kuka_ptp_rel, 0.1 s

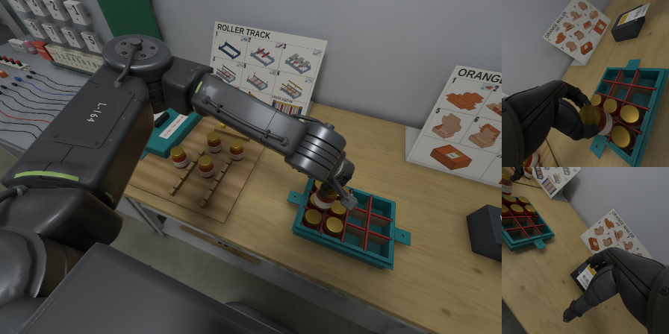R joints 46 122 -54 128 109 -37 -6, 356 -423 243, 0 0 -100, 97 25 0, 81, tips 13 -10 103, 18 89 104, 3 90 105, -11 90 102, -24 88 86. L joints 94 25 -101 122 51 -68 77, 434 -32 166, 0 0 -100, -86 50 0, 34, tips 13 -15 104, 20 -60 105, 6 -62 105, -8 -35 47, -18 -35 43. Torso joints 722. Base. Head 23 52. Camera 122 28 585, 56 24 -79, 39 -92 0

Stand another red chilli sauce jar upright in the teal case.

R: PTP_REL {A1 -0.03, A2 0.01, A3 0.07, A4 0.04, A5 -0.04, A6 -0.01, A7 0.09}
L: PTP_REL {A1 0.28, A2 -3.91, A3 -0.65, A4 -2.12, A5 0.00, A6 -0.24, A7 2.04}
L: GRIP(19.0)
